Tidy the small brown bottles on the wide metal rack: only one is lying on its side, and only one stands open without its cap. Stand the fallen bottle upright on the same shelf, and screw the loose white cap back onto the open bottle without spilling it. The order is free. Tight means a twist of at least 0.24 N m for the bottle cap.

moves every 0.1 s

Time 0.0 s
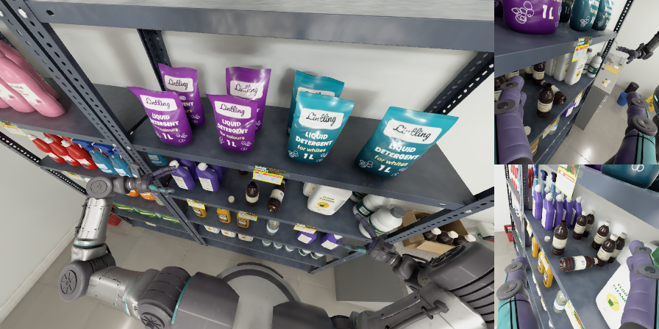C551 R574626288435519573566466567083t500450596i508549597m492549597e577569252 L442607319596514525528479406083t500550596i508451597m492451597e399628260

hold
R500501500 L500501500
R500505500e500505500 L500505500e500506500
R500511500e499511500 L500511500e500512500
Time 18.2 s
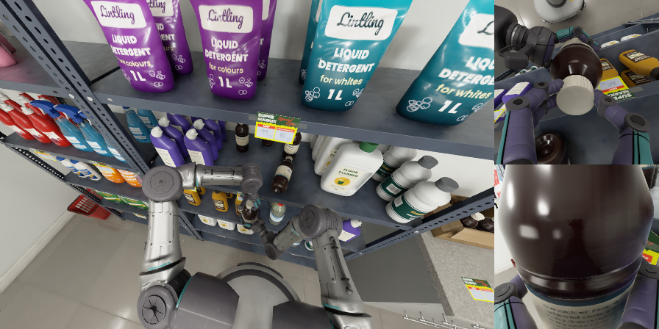C551 R499665318440503580580502560050t500470594i508531596m492531596e548614289 L502641316500600499425500566023t500517595i508485596m492483596e448590303

L501501500500549500500
L500501500500549499500
L500501500500549499500
L500500500501543500500
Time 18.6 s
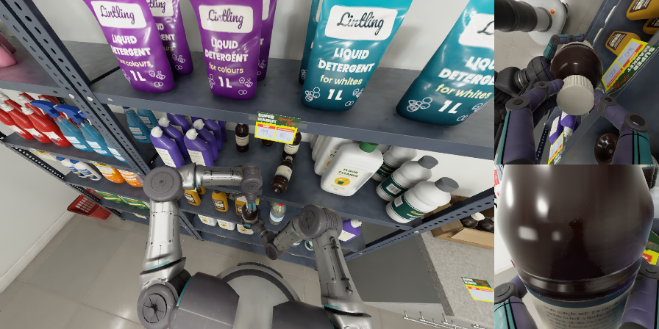C551 R499665318440503580580502560050t500470594i508531596m492531596e548614289 L502642316500600499490501599023t500517595i508485596m492483596e448592304

L501500500501536500500
L501501500500530500500
L500501500500525500500
L500501499500520500500
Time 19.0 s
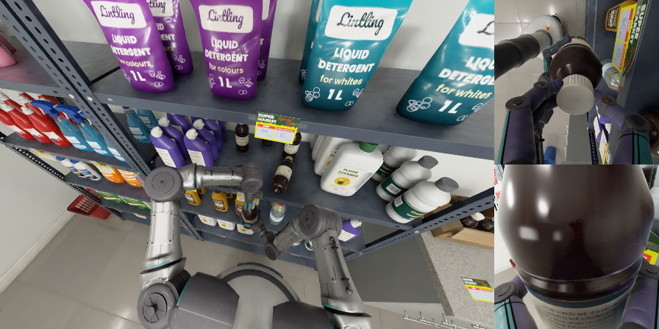C551 R499665318441503581581501559049t500471595i508531596m492532596e548614289 L502642316500600500535501594023t500518596i508484596m492484596e448593304

L500501499500515500500
L500501500500509500500t500467479m500528484
hold
hold
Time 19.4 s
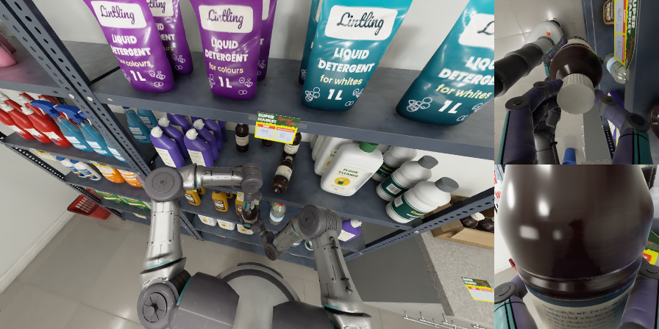C551 R499665318441503581581501559049t500471595i508531596m492532596e548614289 L502642316500600499547501588023t500518596i508484596m492484596e448594305

Lt500472485i500522490m500524489
Lt500488496i500509497m500510497
Lt500501500i500500501m500500501
Li500500501m500499500
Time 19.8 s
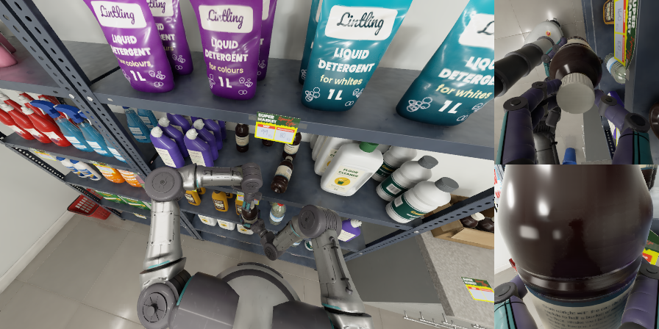C551 R499665318441503581581501559049t500471595i508531596m492531596e548614289 L502642316500600499547501588025t500518596i508482596m492483596e448594305

Lt500501500i500501500
Lt500501500i500501500m500499500
L500500499t500502500i500499499m500498500
Lt500507500i500494499m500494500
